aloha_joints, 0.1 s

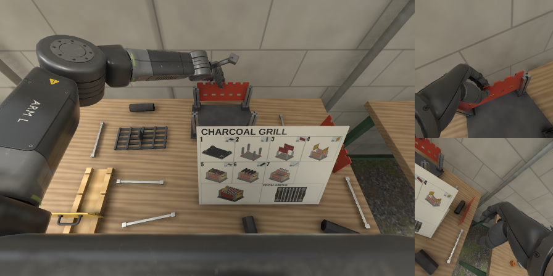R joints 130 126 -101 129 80 -85 7, 242 -499 1102, 0 0 -100, 100 -9 0, 40, tips 15 19 125, 24 74 125, 6 74 125, -10 40 66, -22 39 59. L joints 87 6 -116 62 59 -32 89, 632 -56 943, 5 -35 -94, -100 0 -6, 0, tips 15 -40 124, 23 -53 125, 7 -52 125, -10 -43 56, -22 -42 51. Torso joints 379. Base. Head 0 58. Camera 61 -3 1456, 53 0 -85, 0 -100 0
[1.524, 0.110, -2.019, 1.079, 1.031, -0.566, 1.556, 0.00, 0.015, -0.040, 0.124, 0.023, -0.053, 0.125, 0.007, -0.052, 0.125, -0.010, -0.043, 0.056, -0.022, -0.042, 0.051, 2.266, 2.207, -1.761, 2.251, 1.398, -1.477, 0.127, 0.42, 0.015, 0.019, 0.125, 0.024, 0.074, 0.125, 0.006, 0.074, 0.125, -0.010, 0.040, 0.066, -0.022, 0.039, 0.059, 0.379, 0.000, 0.000, 0.000, 0.001, 1.013]

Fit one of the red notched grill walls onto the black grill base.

[1.476, 0.092, -2.026, 1.035, 0.986, -0.537, 1.577, 0.00, 0.017, -0.058, 0.116, 0.021, -0.044, 0.122, 0.006, -0.043, 0.120, -0.011, -0.043, 0.055, -0.021, -0.042, 0.051, 2.266, 2.209, -1.762, 2.252, 1.397, -1.476, 0.126, 0.42, 0.015, 0.019, 0.125, 0.024, 0.074, 0.125, 0.006, 0.074, 0.125, -0.010, 0.040, 0.066, -0.021, 0.039, 0.059, 0.379, 0.000, 0.000, 0.000, 0.001, 1.013]
